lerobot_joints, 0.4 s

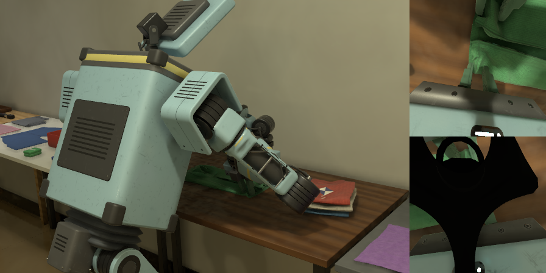R joints 60 36 -62 134 28 -104 73, 386 -139 798, 37 0 -93, 0 -100 0, 23. L joints 102 -14 -95 57 -101 81 -109, 491 -137 796, 0 -1 -100, 1 100 -1, 22. Torso joints 405. Base. Camera -862 -1069 1408, 72 65 -26, 66 -75 -5
{"right_j1.pos": 60.2, "right_j2.pos": 35.8, "right_j3.pos": -62.4, "right_j4.pos": 133.6, "right_j5.pos": 27.5, "right_j6.pos": -104.3, "right_j7.pos": 72.7, "right_grip.pos": 21, "left_j1.pos": 102.3, "left_j2.pos": -13.8, "left_j3.pos": -94.5, "left_j4.pos": 56.6, "left_j5.pos": -101.2, "left_j6.pos": 80.9, "left_j7.pos": -108.6, "left_grip.pos": 20, "t1.pos": 404.7, "forward.pos": 0.0, "left.pos": 0.0, "turn_left.pos": 0.0}

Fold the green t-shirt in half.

{"right_j1.pos": 60.2, "right_j2.pos": 34.9, "right_j3.pos": -62.8, "right_j4.pos": 132.5, "right_j5.pos": 27.5, "right_j6.pos": -104.3, "right_j7.pos": 72.7, "right_grip.pos": 6, "left_j1.pos": 102.0, "left_j2.pos": -12.9, "left_j3.pos": -94.8, "left_j4.pos": 57.4, "left_j5.pos": -101.5, "left_j6.pos": 80.5, "left_j7.pos": -108.7, "left_grip.pos": 6, "t1.pos": 404.2, "forward.pos": -0.1, "left.pos": 0.1, "turn_left.pos": 0.0}
